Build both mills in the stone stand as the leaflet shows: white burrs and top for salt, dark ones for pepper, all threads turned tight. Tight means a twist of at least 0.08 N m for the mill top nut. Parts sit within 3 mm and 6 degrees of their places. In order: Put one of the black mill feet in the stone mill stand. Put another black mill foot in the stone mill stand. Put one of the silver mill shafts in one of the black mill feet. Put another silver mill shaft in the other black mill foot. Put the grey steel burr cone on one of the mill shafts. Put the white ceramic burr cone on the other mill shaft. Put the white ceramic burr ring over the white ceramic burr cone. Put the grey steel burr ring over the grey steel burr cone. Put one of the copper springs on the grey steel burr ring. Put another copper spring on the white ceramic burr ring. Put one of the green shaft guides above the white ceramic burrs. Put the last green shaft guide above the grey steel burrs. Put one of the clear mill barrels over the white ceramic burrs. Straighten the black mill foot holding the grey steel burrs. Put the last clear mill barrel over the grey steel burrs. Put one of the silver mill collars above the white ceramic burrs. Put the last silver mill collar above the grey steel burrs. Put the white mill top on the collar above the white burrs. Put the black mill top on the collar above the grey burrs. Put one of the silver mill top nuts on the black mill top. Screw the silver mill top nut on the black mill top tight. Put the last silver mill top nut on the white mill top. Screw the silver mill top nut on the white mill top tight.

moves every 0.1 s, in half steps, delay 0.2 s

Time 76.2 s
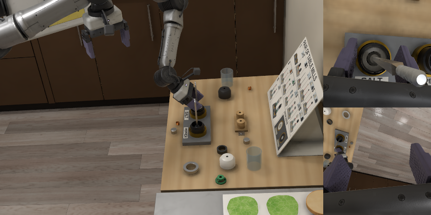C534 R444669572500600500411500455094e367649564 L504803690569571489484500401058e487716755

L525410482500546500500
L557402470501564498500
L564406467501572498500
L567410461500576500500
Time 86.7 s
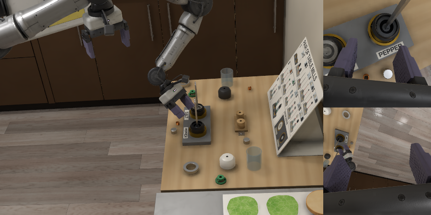C534 R444669572500600500411500455094e367649564 L490801674560571463448500414058e508712726

L477534529501476498500
L489540515500486500500
L498526504
L500510500500498500500
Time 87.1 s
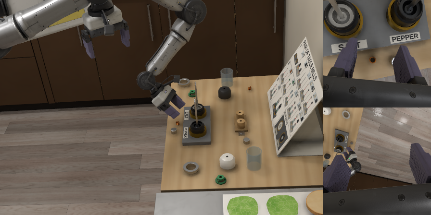C534 R444669572500600500411500455094e367649564 L484807681567571476466500406058e502720727

hold
L500500500
hold
hold
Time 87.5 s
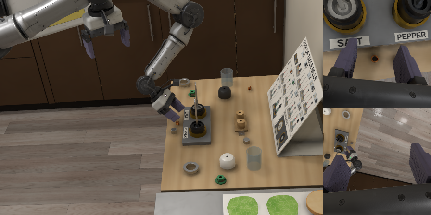C534 R444669572500600500411500455094e367649564 L484809681567571477468500405058e501720726

hold
L501498503
hold
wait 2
L501500498500500500475
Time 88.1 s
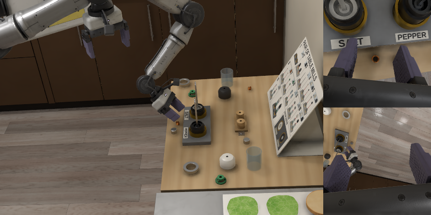C534 R444669572500600500411500455094e367649564 L484809682567571477468500405058e501720727

hold
hold
hold
hold
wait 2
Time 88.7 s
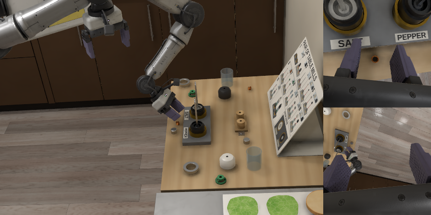C534 R444669572500600500411500455094e367649564 L484809682567571477468500405039e501720727

hold
L498502499500498500500
L498508499500492500500e496508489
L499516497500486500500
L502524496500480500500
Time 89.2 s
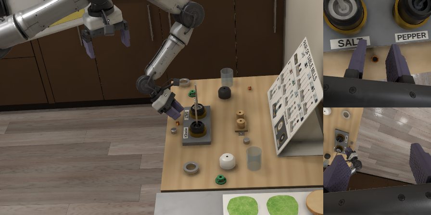C534 R444669572500600500411500455094e367649564 L484810682567571479470500405033e501721726

L501528498500476500500
L500532500500482500500
L499532502500492500500
L499522502
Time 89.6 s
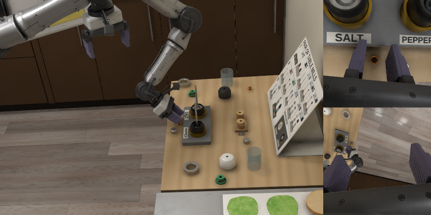C534 R444669572500600500411500455094e367649564 L484815681570571488484500401033e497725723

hold
hold
L500498500500500500474
hold
hold
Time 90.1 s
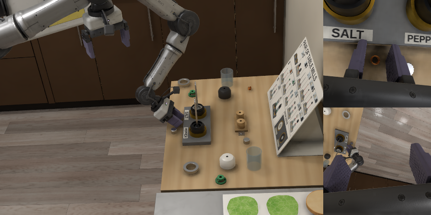C534 R444669572500600500411500455094e367649564 L484818681570571489484500401033e496727723

hold
hold
hold
hold
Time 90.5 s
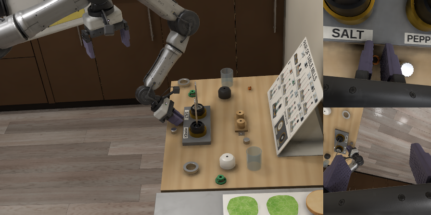C534 R444669572500600500411500455094e367649564 L484818681570571489484500401014e496727723

L502486501
L503462499
L506434496
L509414489
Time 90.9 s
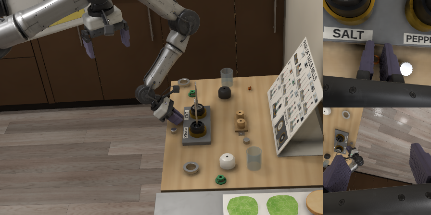C534 R444669572500600500411500455094e367649564 L484814681570571489484500401013e498725724

L516406478500508500500
L524406469500518500500
L532410461500524500500
L535414454500526500500
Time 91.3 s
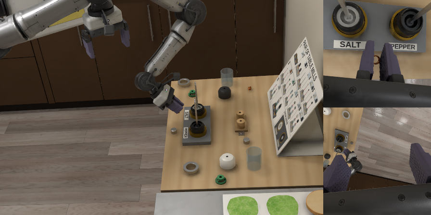C534 R444669572500600500411500455094e367649564 L487796678569571485479500402013e506715727

L537416450498528499500
L537416450498528499500
L533424458500524500500
L526438465500520500500
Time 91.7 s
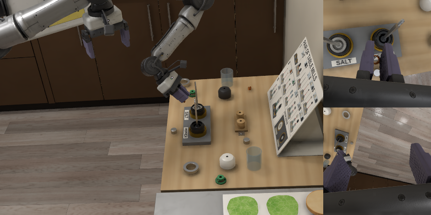C534 R444669572500600500411500455094e367649564 L494778668565571472461500408013e514701728

L517460477498512499500
L507482490498506499500
L501496498500502500500
L500500500
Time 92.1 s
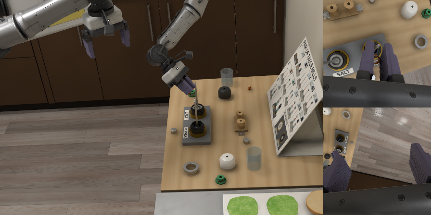C534 R444669572500600500411500455094e367649564 L498769663562571466452500412013e518694729

hold
hold
hold
L510504491
L520506485e504498486
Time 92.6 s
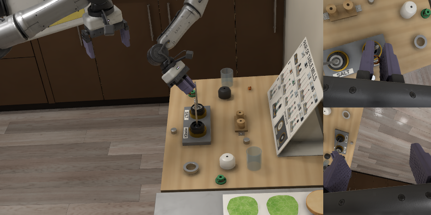C534 R444669572500600500411500455094e367649564 L498769663562571466452500413013e518694729

L524508480
L521508481
L511512490
L506518496
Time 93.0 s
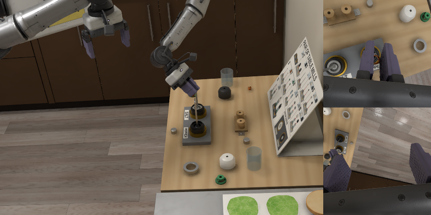C534 R444669572500600500411500455094e367649564 L502771660562571466452500412013e518693727

L500522500
L500522500
L498522499
L499522502
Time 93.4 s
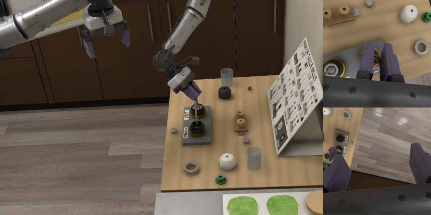C534 R444669572500600500411500455094e367649564 L503775659562571466452500413013e518696726

L499526502
L500532500
L501550498
L500570500
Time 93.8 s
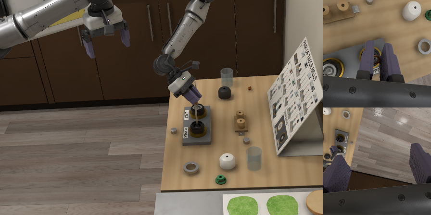C534 R444669572500600500411500455094e367649564 L503780659562571466452500412013e516699725

L497586501
L497590501
L500578500
L500558500
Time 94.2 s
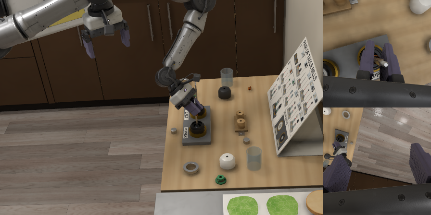C534 R444669572500600500411500455094e367649564 L503797659562571466452500412013e512709722

L500532500
hold
hold
hold
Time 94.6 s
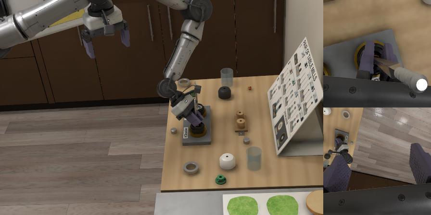C534 R444669572500600500411500455094e367649564 L503805659562571466452500413013e509713720

hold
L500500500500500500520
hold
hold
hold
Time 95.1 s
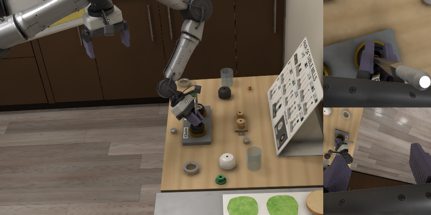C534 R444669572500600500411500455094e367649564 L503805659562571466452500413014e509713720

hold
hold
hold
hold
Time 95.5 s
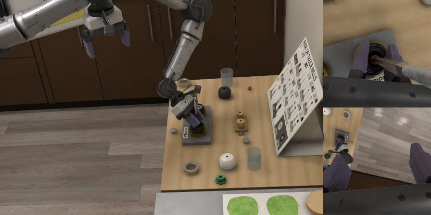C534 R444669572500600500411500455094e367649564 L503804659562571465452499413033e509713720

L492492508
L475474518
L458452532501492498500
L448438545501480498500e505486519
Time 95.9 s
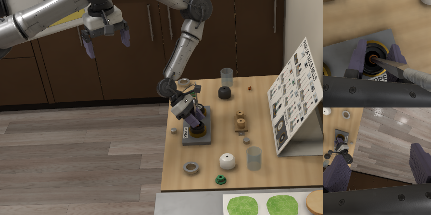C534 R444669572500600500411500455094e367649564 L502803660562571466452500412033e510712721

L449436563500472500500e503486523
L460446583500468500500
L476464601500466500500
L494482611500466500500
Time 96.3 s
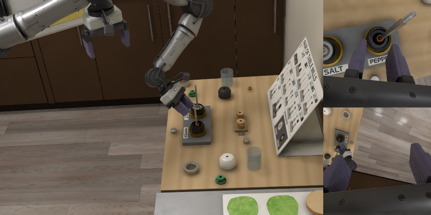C534 R444669572500600500411500455094e367649564 L491791670566571474464500407033e510709727

L510498613501468498500
L522510612501468498500
L534518608500466500500
L545522602500466500500
